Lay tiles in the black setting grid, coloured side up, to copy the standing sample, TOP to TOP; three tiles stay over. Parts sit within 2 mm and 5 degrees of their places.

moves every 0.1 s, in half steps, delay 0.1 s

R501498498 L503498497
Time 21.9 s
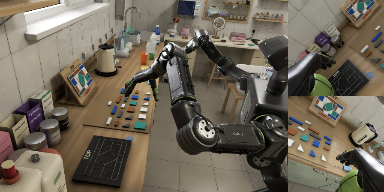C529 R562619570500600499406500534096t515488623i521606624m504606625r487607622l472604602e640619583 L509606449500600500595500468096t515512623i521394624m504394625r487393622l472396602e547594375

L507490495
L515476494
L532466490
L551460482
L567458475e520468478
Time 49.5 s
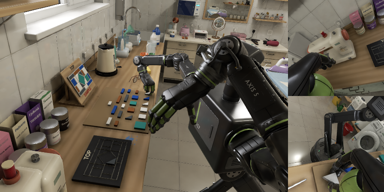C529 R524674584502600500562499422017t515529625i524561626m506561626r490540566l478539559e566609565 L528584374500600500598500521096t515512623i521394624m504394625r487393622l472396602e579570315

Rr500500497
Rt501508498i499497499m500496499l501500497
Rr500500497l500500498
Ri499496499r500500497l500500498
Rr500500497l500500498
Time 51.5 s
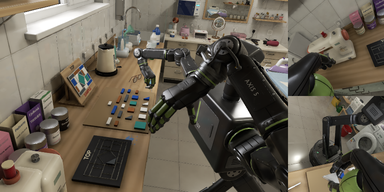C529 R524661584502600500562499422015t515531624i524561625m506561625r490543556l478542551e566601564 L528584374500600500598500521096t515512623i521394624m504394625r487393622l472396602e579570315

B505515500
B510527500
B511530500
B508522500
hold
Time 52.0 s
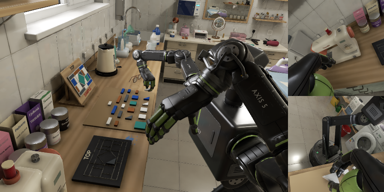C529 R522660571502600500562499422015t515531624i524561625m506561625r490543556l478542551e566601555 L527584361500600501598499521096t515512623i521394624m504394625r487393622l472396602e578571305

hold
hold
hold
hold
hold
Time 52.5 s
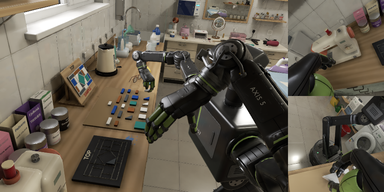C529 R522662573502600499562498422015t515531624i524561625m506561625r490543556l478542551e565602552 L527583364500600500598500521096t515512623i521394624m504394625r487393622l472396602e577570303

R499492492
hold
hold
hold
R499492489500496500500
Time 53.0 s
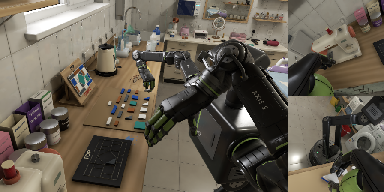C529 R522661572502600500562498422015t515531624i524561625m506561625r490543556l478542551e564602552 L526584362500600500598500521096t515512623i521394624m504394625r487393622l472396602e577570303

R496484473502492501500t500508498m501496499
R491484454503486503500
R485488439503480503500
R481492425505476507500
R479494415508472509500t500510497i499494498m499495498
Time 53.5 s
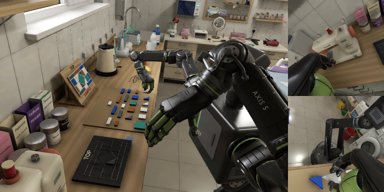C529 R519659561500600502572501430015t515531624i524561625m507561625r490543556l478542551e567600552 L527584362500600500598500521096t515512623i521394624m504394625r487393622l472396602e577570303

R481494410508470512500
R480494407509470515500
R479496408509470518500
R479498408507468516500
R480498407506468515500
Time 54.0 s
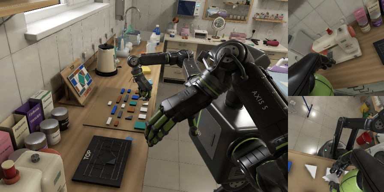C529 R512658537485598510587518455015t515531624i524561625m506561625r490543556l478542551e568599552 L527584362500600500598500521096t515512623i521394624m504394625r487393622l472396602e577570303

R477500404503466513500
R476500400501464508500
R476500403500466503500
R480500427498476499500t501508498i499496499
R487502453498484496500t501507498m500496498e450540485
